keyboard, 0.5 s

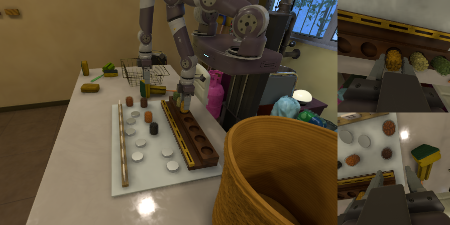R -113 409 983, 0 100 0, -24 0 97, 59. L 99 478 828, 0 100 0, -24 0 97, 45. Base. Camera 582, 2 54 84, 100 -3 0

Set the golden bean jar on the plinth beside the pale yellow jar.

L> f15 x9
